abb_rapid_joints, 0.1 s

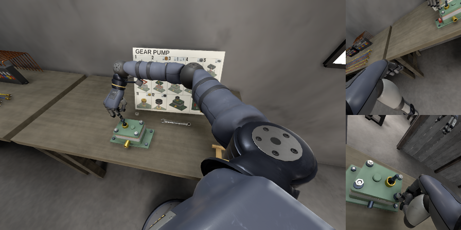R joints 85 31 -89 65 123 -79 -83, 582 -129 963, 1 1 -100, -38 93 0, 0, tips 21 44 80, 16 52 126, 6 43 74, -10 40 66, -22 38 59. L joints 83 101 -68 121 105 -65 -10, 402 400 1092, 0 0 -100, -87 50 0, 96, tips 15 12 123, 21 -106 124, 4 -106 125, -13 -107 122, -28 -104 102. Torso joints 707. Base. Head -42 48. Camera 112 -51 1417, 50 -45 -74, -67 -74 0
T_ROB_R: MoveAbsJ [84.5,31.1,-88.9,64.7,123.3,-79.3,-83.4], vmax, fine, tool0;
T_ROB_R: g_MoveTo 0.0;
T_ROB_R: Set_thumb [21.3,44.1,80.2];
T_ROB_R: Set_index [16.4,52.4,125.9];
T_ROB_R: Set_middle [5.7,43.5,74.4];
T_ROB_R: Set_ring [-10.2,39.9,66.3];
T_ROB_R: Set_little [-22.5,38.4,59.4];
T_ROB_L: MoveAbsJ [82.5,101.1,-67.9,120.6,105.1,-65.2,-9.9], vmax, fine, tool0;
T_ROB_L: g_MoveTo 96.0;
T_ROB_L: Set_thumb [15.1,12.0,123.1];
T_ROB_L: Set_index [21.1,-105.7,124.2];
T_ROB_L: Set_middle [4.0,-106.2,125.3];
T_ROB_L: Set_ring [-12.5,-106.9,121.5];
T_ROB_L: Set_little [-28.1,-104.4,102.2];
Set_torso [707.2];
Set_base [0.0,0.0,0.0];
Set_head [-41.9,48.0];

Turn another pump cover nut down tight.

T_ROB_R: MoveAbsJ [84.7,33.4,-89.9,71.3,123.1,-77.4,-80.1], vmax, fine, tool0;
T_ROB_R: Set_thumb [21.3,44.3,80.3];
T_ROB_R: Set_index [17.3,47.4,124.3];
T_ROB_R: Set_ring [-10.3,39.7,66.2];
T_ROB_R: Set_little [-22.4,38.4,59.7];
T_ROB_L: MoveAbsJ [82.6,102.1,-67.9,121.5,105.3,-64.8,-9.9], vmax, fine, tool0;
Set_torso [709.0];
Set_base [0.5,0.0,0.0];
